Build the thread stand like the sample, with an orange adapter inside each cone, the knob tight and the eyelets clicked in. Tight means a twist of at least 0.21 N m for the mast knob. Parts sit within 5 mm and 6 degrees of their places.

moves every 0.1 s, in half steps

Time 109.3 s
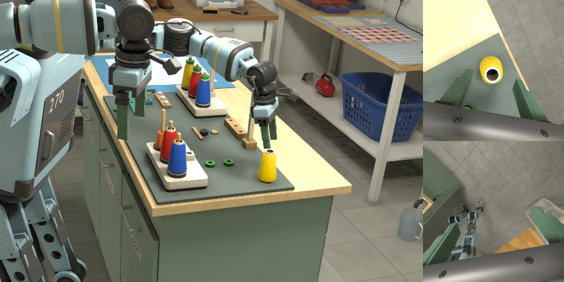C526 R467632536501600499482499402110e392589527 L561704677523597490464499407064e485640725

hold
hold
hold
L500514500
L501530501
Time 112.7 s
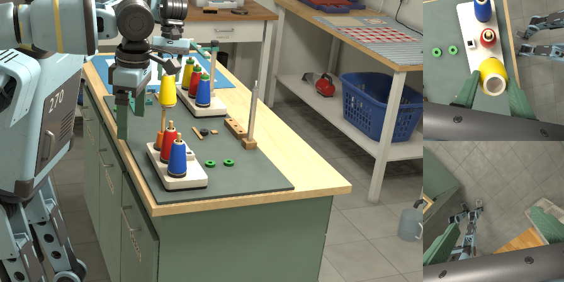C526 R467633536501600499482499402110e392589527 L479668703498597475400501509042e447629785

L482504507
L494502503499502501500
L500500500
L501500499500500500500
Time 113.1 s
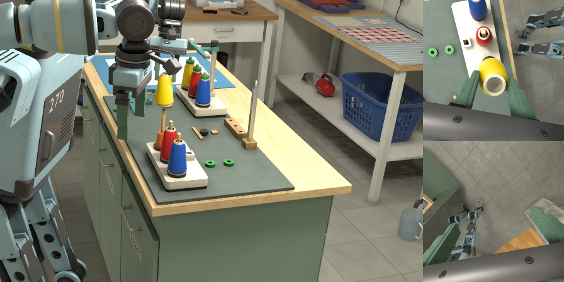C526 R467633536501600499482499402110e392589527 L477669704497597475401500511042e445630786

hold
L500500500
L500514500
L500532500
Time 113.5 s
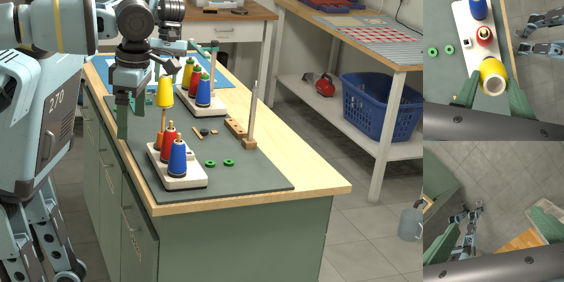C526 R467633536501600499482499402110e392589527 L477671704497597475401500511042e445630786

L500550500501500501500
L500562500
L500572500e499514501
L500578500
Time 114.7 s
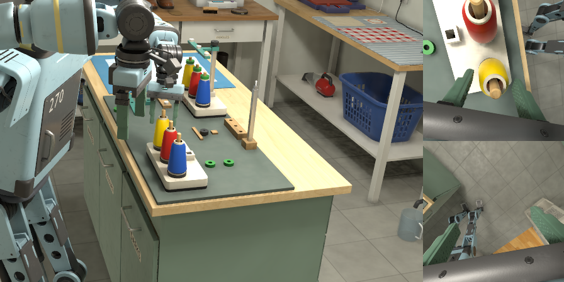C526 R467633536501600499482499402110e392589527 L477706704497597476401500511060e447640786

hold
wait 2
L500478500
L503452500
L510426499500506500500
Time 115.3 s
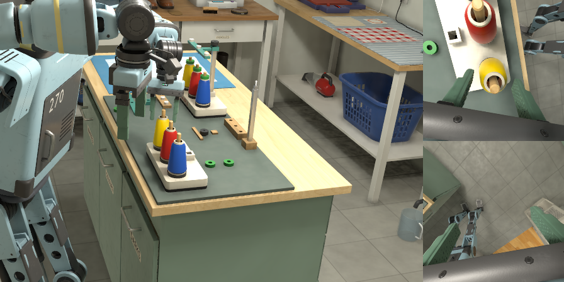C526 R467633536501600499482499402110e392589527 L477702704497597476401500511060e446639786

L520416494503510500500e514466491
L544440490506516500500
L566476484507522499492
L573514483508530500500
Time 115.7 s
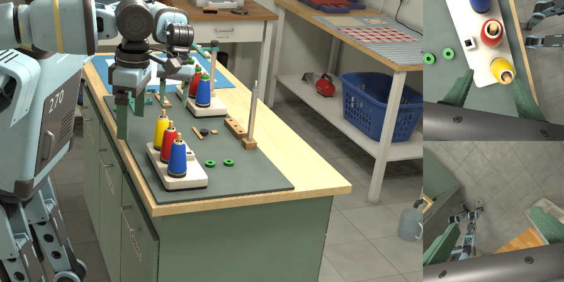C526 R467633536501600499482499402110e392589527 L485688702495598480403500522056e453633781

L573538485510534499500
L565548488510536496500
L557548488510536493500
L552550490510536493500e539506457
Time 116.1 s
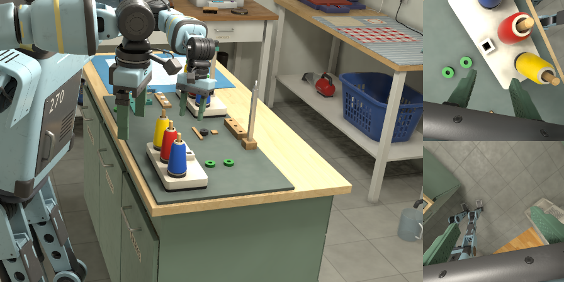C526 R467633536501600499482499402110e392589527 L500697698493599489412500547052e465635771

L551554491510536493500
L554564491508536491500
L554574491508534491500
L545582491507530493500
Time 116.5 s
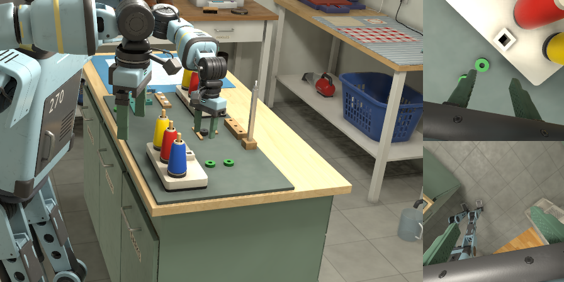C526 R467633536501600499482499402110e392589527 L510709697496600496425500567052e472639761

L537584491506524494500
L521568496503516494500
L508542500501508496500
L501520501
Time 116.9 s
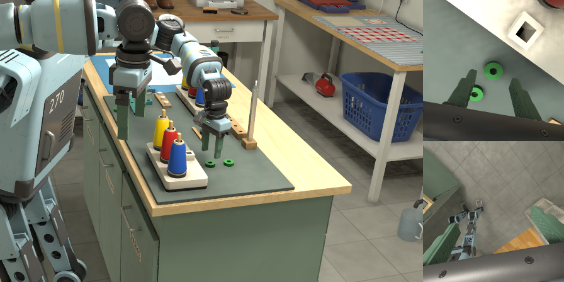C526 R467633536501600499482499402110e392589527 L517725695500600500437500578052e476645755

hold
hold
hold
L500518500
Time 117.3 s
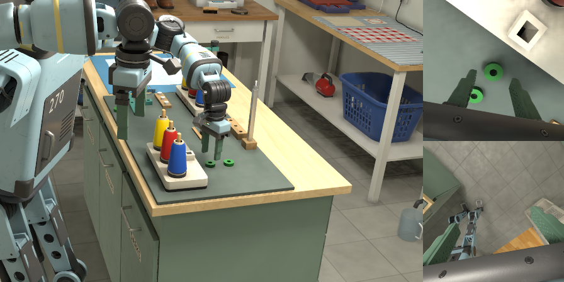C526 R467633536501600499482499402110e392589527 L517726695500600500437500578052e476646755

L500536500e504510490
L500540500
L501530499500500500460
L497520500500500500460
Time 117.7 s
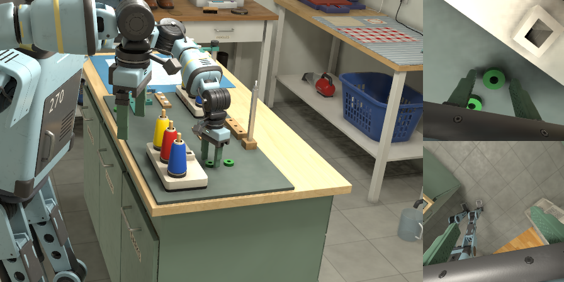C526 R467633536501600499482499402110e392589527 L517734695500600500437500578050e476648753

L500508500500500500460
L501502501500500500465
hold
hold
hold
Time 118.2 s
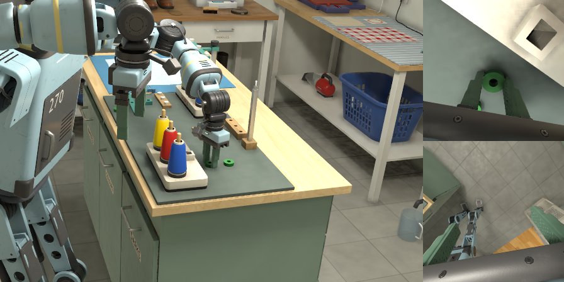C526 R467633536501600499482499402110e392589527 L517734695500600500437500578030e476649753

hold
L496480499
L489456494
L474426489
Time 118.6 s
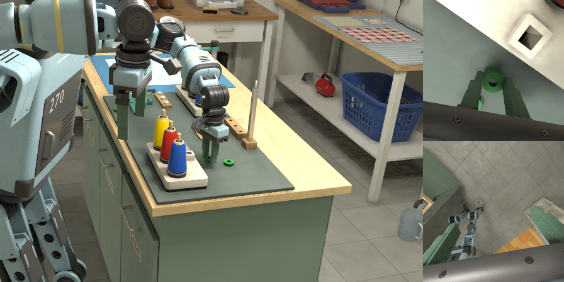C526 R468633536501600499482499402110e392589527 L515728694500600500437500578030e476647754

L457410483
L448402479
L443404478
L445406476e492452511
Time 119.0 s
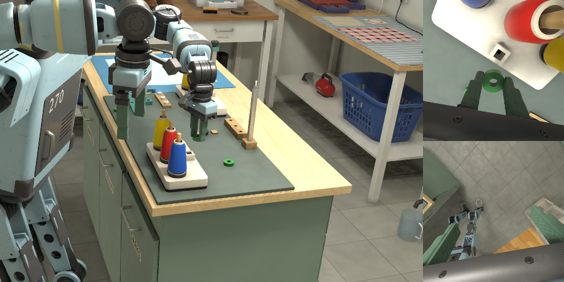C526 R467633536501600499482499402110e392589527 L503707690500600500437500578030e474638759

L443406475499500501500e492450506
L442406476e492452503
L442406476
L442416476
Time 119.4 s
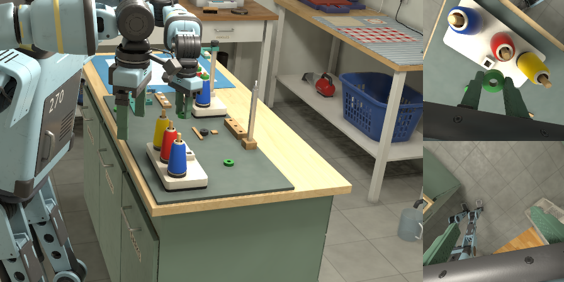C526 R467633536501600499482499402110e392589527 L491687685500600499437501578030e472627760

L449426478
L462456485
L477484492
L490500496
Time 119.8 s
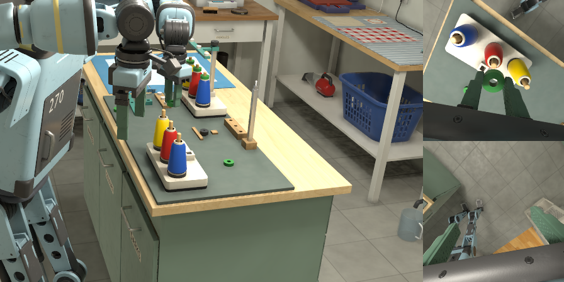C526 R467633536501600499482499402110e392589527 L483679683500600500437500578030e471622759

hold
hold
hold
L500518500
L500536500
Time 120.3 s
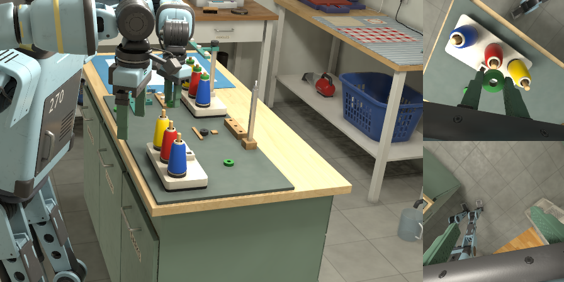C526 R467632536501600499482499402110e392589527 L483681682500600499437500578030e472623759

L500552503
L501556501500498500500e504520499
L500544500500486500500
L500528500500472500500
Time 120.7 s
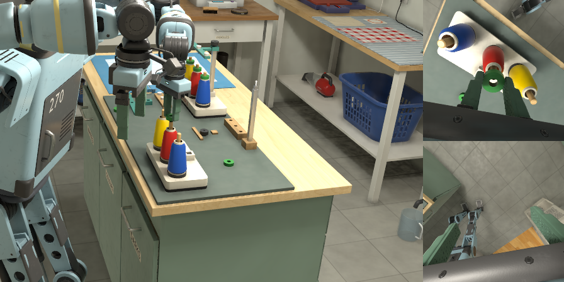C526 R467632536501600499482499402110e392589527 L483690683499600500436500577030e473627758

L499528501500466500500
L500530500500468500500
L500526500500480500500
L500520500
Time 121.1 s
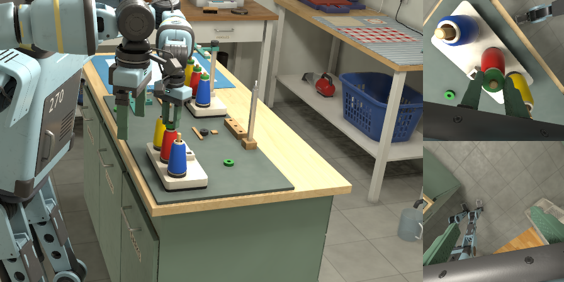C526 R467633536501600499482499402110e392589527 L483697683499600500420500559030e473630758

L500512500
hold
hold
hold
L500502500500500500518
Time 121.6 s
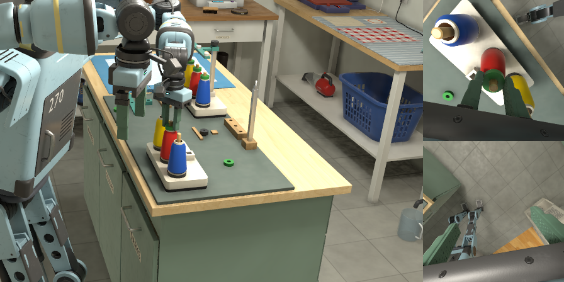C526 R467633536501600499482499402110e392589527 L483698683499600500419500559030e473631758

hold
hold
hold
hold
hold
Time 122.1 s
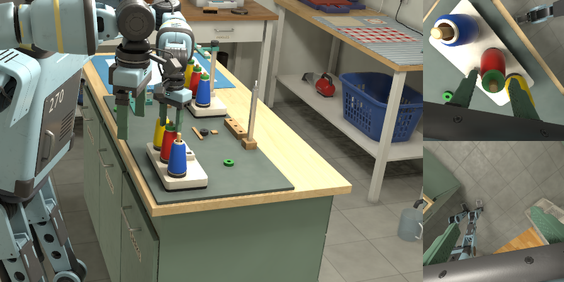C526 R467633536501600499482499402110e392589527 L483699683499600500419500559048e474631758

L500480500
L499462504
L490452527
L480454551e461478551
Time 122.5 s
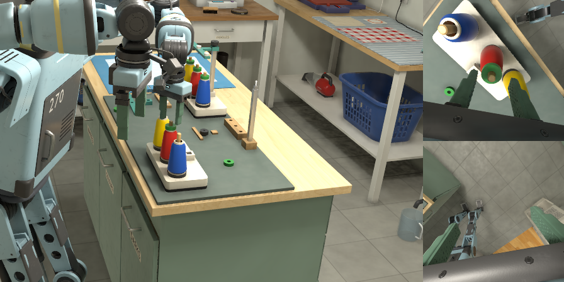C526 R467633535501600499482499402110e392589527 L483692685500600500419500559048e471628761

L474470578
L472490593500500500503
L475506602
L479514603
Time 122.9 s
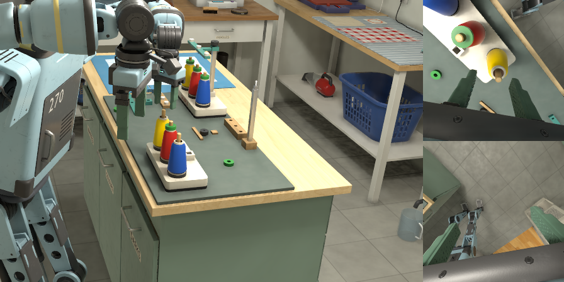C526 R467633536501600499482499402110e392589527 L477689704500600499419501559051e456630778

L481520605
L481522602
L479526601
L475528599
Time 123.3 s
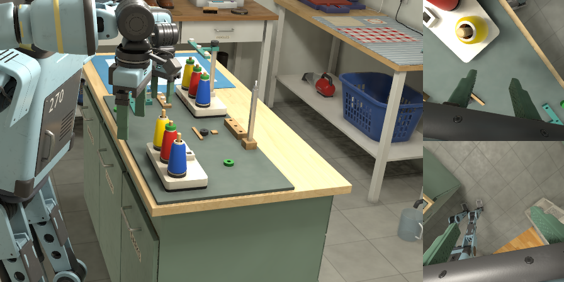C526 R467633536501600499482499402110e392589527 L473693726500600499419501559051e434638793

L469530596
L467530594e391534525
L460532592e386536513
L451534589e385534502
